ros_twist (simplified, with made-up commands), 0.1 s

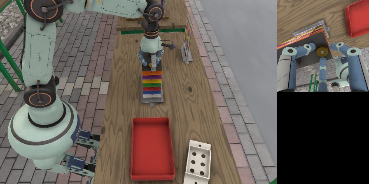R 426 136 241, 0 0 -100, -78 -63 0, 43, tips 0 -30 146, 25 15 147, -25 14 147. Base. Camera 406 -568 823, -5 68 -73, 100 1 -5

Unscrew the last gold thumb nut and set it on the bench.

twist: {linear: {x: 0.003, y: 0.010, z: -0.009}, angular: {x: 0.00, y: 0.00, z: 0.08}}
gripper: {position: 0.033}
thumb: {thumb_x: 0.000, thumb_y: 0.000, thumb_z: 0.000}
index: {index_x: 0.000, index_y: 0.000, index_z: 0.000}
middle: {middle_x: 0.000, middle_y: 0.000, middle_z: 0.000}
cmd_vel: {linear: {x: 0.000, y: 0.000}, angular: {z: 0.00}}
